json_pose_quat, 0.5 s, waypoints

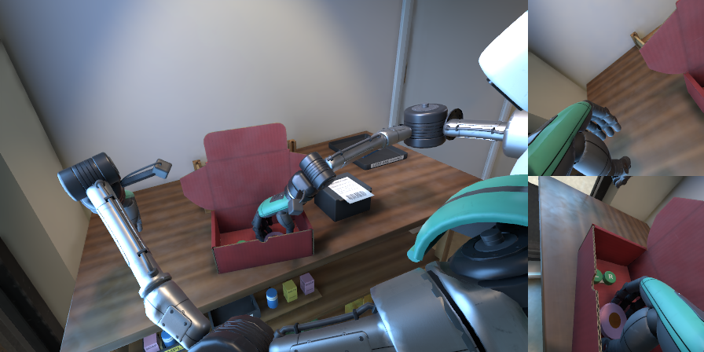R 512 153 25, 1 1 -100, 88 47 1, 50, tips 15 13 124, 22 78 126, 3 77 125, -12 70 122, -28 73 109. L 635 423 133, 1 0 -100, -97 25 -1, 40, tips 15 -20 124, 21 -74 125, 4 -74 125, -12 -75 122, -27 -77 109. Base. Camera 69 494 507, 70 -53 -48, -64 -77 -10
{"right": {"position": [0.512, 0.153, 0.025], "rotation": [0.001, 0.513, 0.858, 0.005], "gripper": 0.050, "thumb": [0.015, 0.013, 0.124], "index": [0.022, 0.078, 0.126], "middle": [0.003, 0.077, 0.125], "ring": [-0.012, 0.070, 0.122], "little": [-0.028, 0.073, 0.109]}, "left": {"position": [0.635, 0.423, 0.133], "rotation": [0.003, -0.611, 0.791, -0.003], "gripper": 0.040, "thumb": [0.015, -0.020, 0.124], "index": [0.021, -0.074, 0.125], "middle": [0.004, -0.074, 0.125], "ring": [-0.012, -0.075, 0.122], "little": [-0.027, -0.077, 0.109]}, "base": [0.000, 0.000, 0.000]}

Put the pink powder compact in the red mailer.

{"right": {"position": [0.512, 0.152, 0.020], "rotation": [0.001, 0.513, 0.858, 0.006], "gripper": 0.036, "thumb": [0.015, 0.020, 0.124], "index": [0.021, 0.073, 0.125], "middle": [0.004, 0.074, 0.125]}, "left": {"thumb": [0.015, -0.019, 0.124], "index": [0.021, -0.074, 0.126], "middle": [0.004, -0.073, 0.124], "little": [-0.027, -0.078, 0.109]}, "base": [0.001, 0.000, 0.001]}
